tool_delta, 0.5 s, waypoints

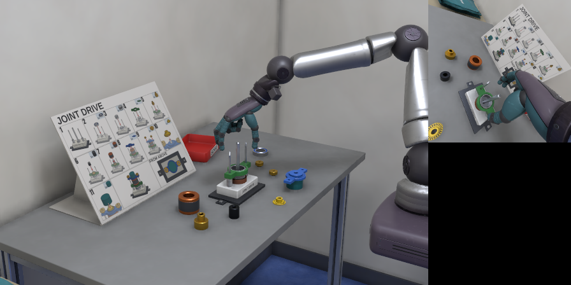R 66 606 1613, 0 100 0, -100 0 -5, 75, tips 15 2 124, 23 92 126, 6 92 125, -10 40 66, -22 39 59. Base. Camera 749, 0 35 94, 100 0 0

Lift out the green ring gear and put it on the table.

R500500565500500500501t500500500i500500500m500500500r500501499l500500500 B500500500
